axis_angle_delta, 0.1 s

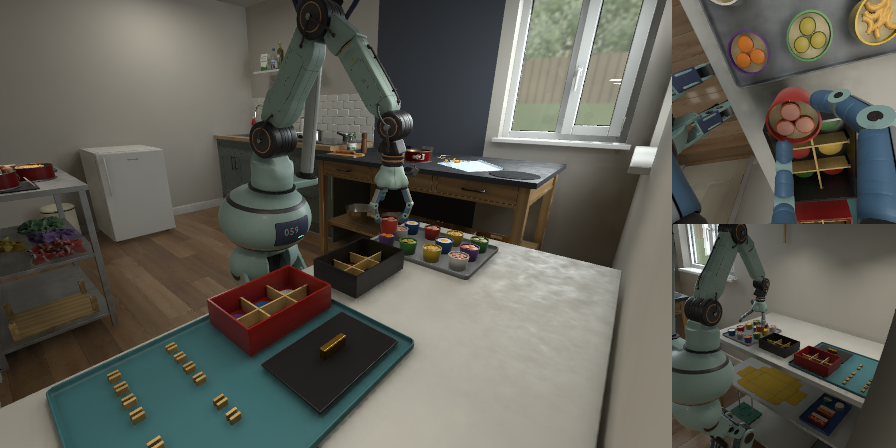R 383 88 909, -5 6 -100, 72 -69 -8, 106, tips 0 -111 126, 31 17 147, -31 18 148. Base. Camera 882 -679 1194, -64 69 -33, 73 68 0

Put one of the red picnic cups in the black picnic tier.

position: -1.0 -5.1 0.3; rotation: -0.39 0.92 0.00 0.7; gripper: 9.1; thumb: 0.0 0.0 0.0; index: -1.0 -0.1 -0.2; middle: 1.0 -0.1 -0.2
base: 0.0 0.0 0.0
